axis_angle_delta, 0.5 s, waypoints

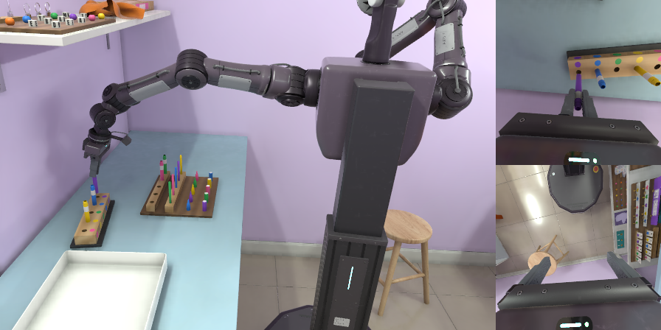R 375 -4 243, 0 0 -100, 0 100 0, 110. L 4 866 141, -3 24 -97, -99 -13 0, 13. Base. Camera -1087 207 730, 90 11 -42, 14 -99 5

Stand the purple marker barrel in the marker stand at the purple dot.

right position: 0.0 0.0 0.0; rotation: 0.61 -0.79 -0.02 0.1
left position: 0.1 0.0 -2.4; rotation: 0.32 -0.32 -0.89 0.1; gripper: 0.9
base: 0.0 0.0 0.0
